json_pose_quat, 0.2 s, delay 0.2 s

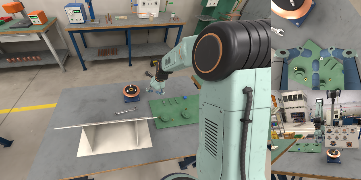R 540 -29 989, 26 1 -97, 14 -99 3, 22, tips 0 -19 132, 16 10 132, -17 9 133. Base. Camera 49 195 1551, 67 -13 -73, -18 -98 0
{"arm": {"position": [0.540, -0.029, 0.989], "rotation": [0.004, 0.989, 0.071, 0.131], "gripper": 0.022, "thumb": [0.000, -0.019, 0.132], "index": [0.016, 0.010, 0.132], "middle": [-0.017, 0.009, 0.133]}, "base": [0.000, 0.000, 0.000]}

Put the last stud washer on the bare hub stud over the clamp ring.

{"arm": {"position": [0.511, -0.101, 0.952], "rotation": [0.001, 1.000, 0.001, 0.017], "index": [0.017, 0.010, 0.132], "middle": [-0.017, 0.010, 0.132]}}
